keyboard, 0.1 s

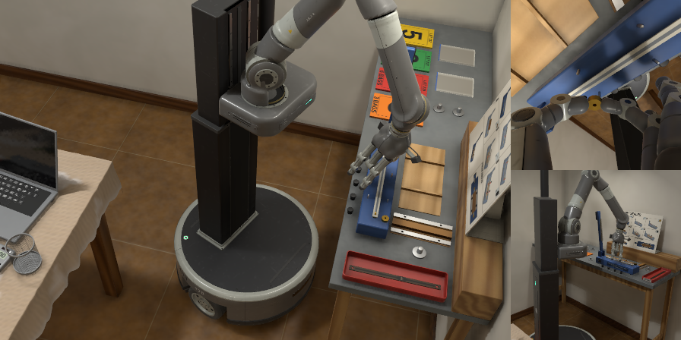R 423 1391 1301, -10 99 14, -82 0 -57, 15, tips 0 -22 157, 30 97 176, 0 16 160, -30 95 177. Base. Camera 1495, 2 74 67, 100 -2 0

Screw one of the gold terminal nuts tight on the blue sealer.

> d7 f3 w17 e3 x14
